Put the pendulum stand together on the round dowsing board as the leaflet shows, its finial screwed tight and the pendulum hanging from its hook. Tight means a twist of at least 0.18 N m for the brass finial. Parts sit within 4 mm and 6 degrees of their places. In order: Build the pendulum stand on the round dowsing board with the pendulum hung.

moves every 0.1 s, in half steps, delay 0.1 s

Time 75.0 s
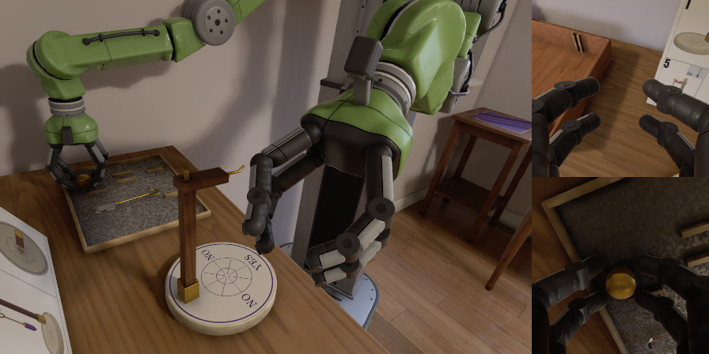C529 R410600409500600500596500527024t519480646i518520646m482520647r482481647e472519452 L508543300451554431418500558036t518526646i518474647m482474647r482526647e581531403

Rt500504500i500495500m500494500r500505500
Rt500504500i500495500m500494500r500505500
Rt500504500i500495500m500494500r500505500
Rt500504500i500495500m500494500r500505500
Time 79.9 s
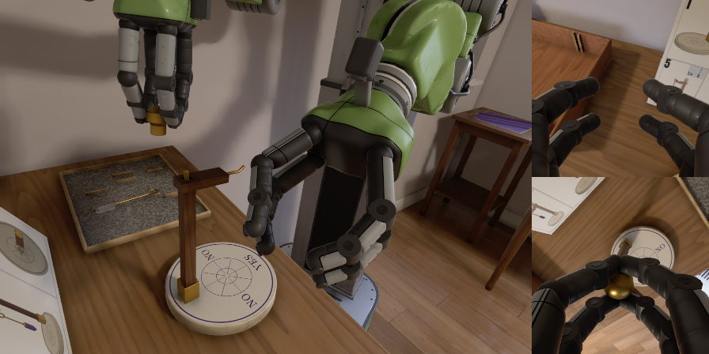C529 R475535343499599489502511599000t519496646i518505646m482504646r482494647e498496420 L508543299451554431418500558036t518526646i518474647m482474647r482526647e581531404

R552514503514480498500
R542514509510484499500
R527514511507490499500
R516510510506496500500
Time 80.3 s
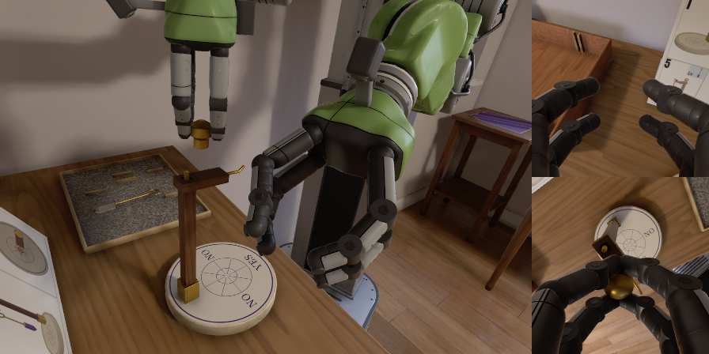C529 R486539343500600499487501599000t519496646i518505646m482504646r482494647e502495418 L508543299451554431418500558036t518526646i518474647m482474647r482526647e581531404

R506504508
hold
hold
hold
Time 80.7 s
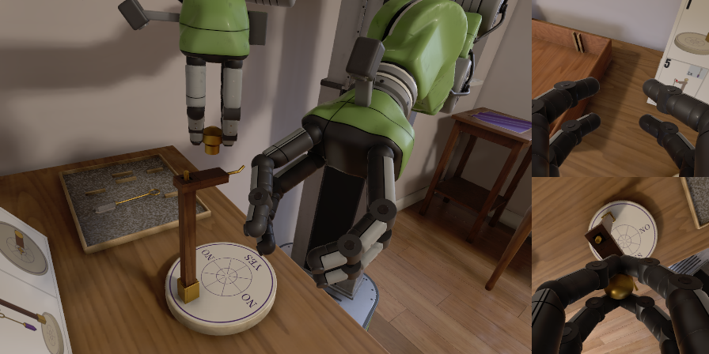C529 R487540344500600501487499599000t519496646i518505646m482504646r482494647e503495417 L508543299451554431418500558036t518526646i518474647m482474647r482526647e581531404

hold
hold
R500498506
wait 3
R497498500
R492500496
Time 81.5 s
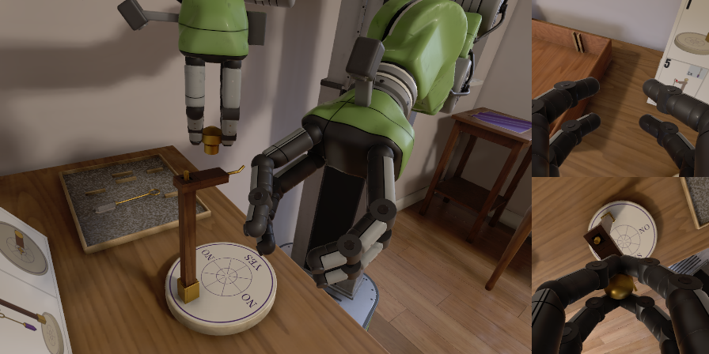C529 R487540344500600501487499599000t519496646i518505646m482504646r482494647e503495417 L508543299451554431418500558036t518526646i518474647m482474647r482526647e581531404

R485502492
R480502486498498501500
R479502481
R477504482497500500500
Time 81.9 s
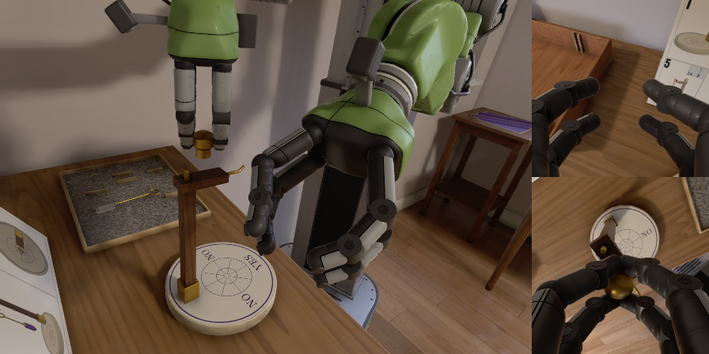C529 R484541341500600501486499599000t519496646i518505646m482504646r482494647e501493414 L508543299451554431418500558036t518526646i518474647m482474647r482526647e581531404

R481506487
R489508493
R496506498
R500504503
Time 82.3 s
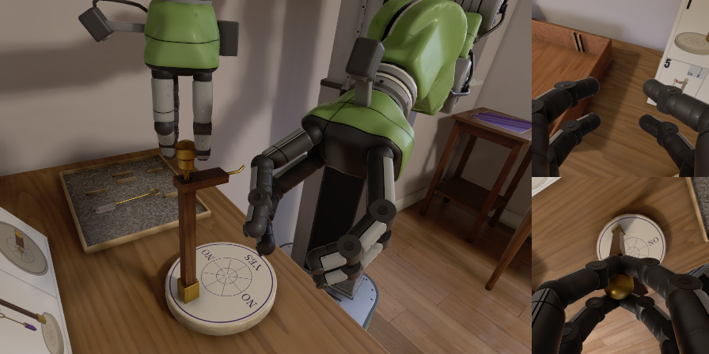C529 R480543338500600500486500599000t519496646i518505646m482504646r482494647e499492412 L508543299451554431418500558036t518526646i518474647m482474647r482526647e581531404

hold
hold
hold
R501502504
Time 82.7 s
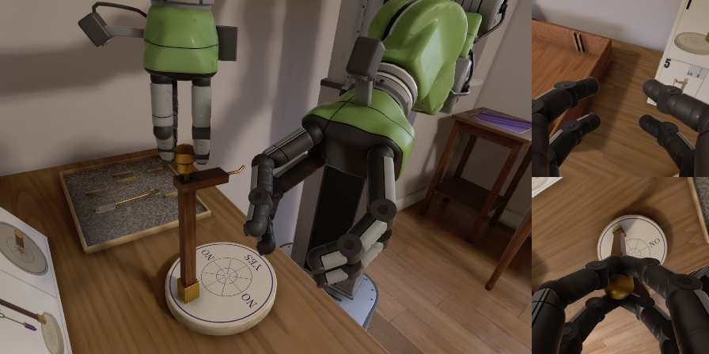C529 R480543338500600500486500599000t519496646i518505646m482504646r482494647e499492413 L508543299451554431418500558036t518526646i518474647m482474647r482526647e581531404

R501504504
R500506503
R501504502
R501504504
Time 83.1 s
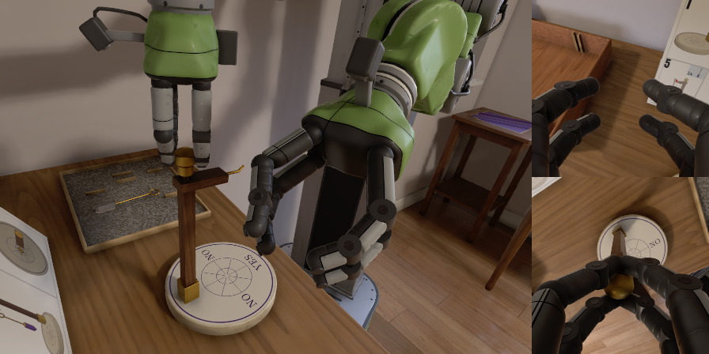C529 R480545338500600500486500599000t519496646i518505646m482504646r482494647e499493413 L508543299451554431418500558036t518526646i518474647m482474647r482526647e581531404

R501506504t499524484i500463473r500538472
Rt499517490i500472482m500473482r500529481
Rt499502497i500493494m500493494r500508494
Rt499491501i500508500m500509500r500493499
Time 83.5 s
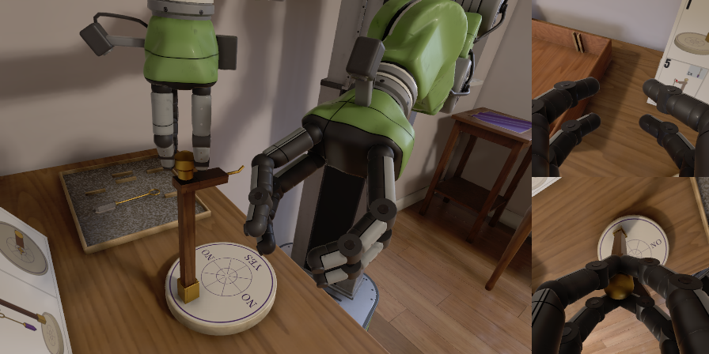C529 R480545338500600500486500599000t519495646i518505646m482504646r482494647e499493413 L508543300451554431418500558036t518526646i518474647m482474647r482526647e581531404

Rt499490501i500510501m500511501r500491500
Rr500492501
Rt499493502i500505501m500505501r500494501
Rr500495501
